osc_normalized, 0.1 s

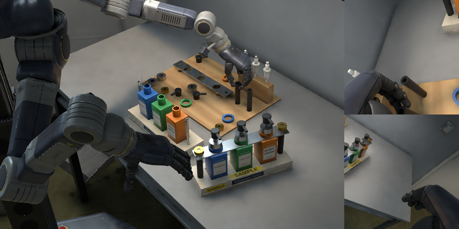R 271 -521 384, 0 0 -100, 98 20 0, 96, tips 15 -12 123, 21 106 124, 4 106 125, -13 107 122, -28 104 102. L 635 125 89, 0 1 -100, -85 53 1, 13, tips 14 -32 124, 24 -60 126, 7 -59 125, -10 -40 66, -21 -39 60. Base. Camera 212 -1287 1160, 10 77 -63, 98 -19 -7

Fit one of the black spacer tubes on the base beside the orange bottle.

[0.000, 0.000, 0.000, 0.000, 0.000, 0.000, -1.00, 0.000, 0.000, 0.000, 0.000, 0.000, 0.000, 0.000, 0.000, 0.000, 0.000, 0.000, 0.000, 0.000, 0.000, 0.000, 0.000, 0.000, 0.000, 0.000, 0.000, 0.000, 0.75, 0.000, 0.000, 0.000, 0.000, 0.000, 0.000, 0.000, -0.012, 0.001, 0.000, 0.000, 0.000, 0.000, 0.000, 0.000, 0.000, 0.000, 0.000]
